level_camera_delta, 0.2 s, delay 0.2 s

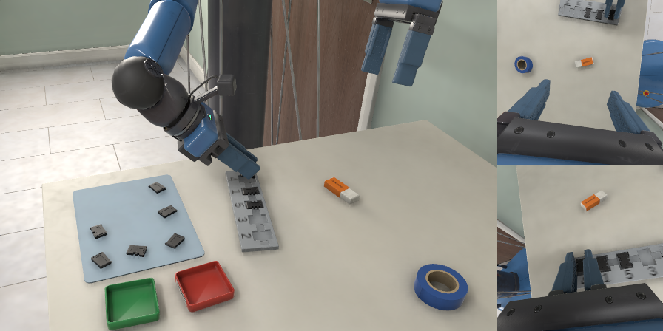R 16 431 667, 73 67 11, 16 0 -99, 16. L 220 264 685, -18 95 -26, -20 22 95, 94. Camera 465, 2 54 84, 100 -4 0

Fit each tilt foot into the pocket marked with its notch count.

R501509500501500497498 L500500500
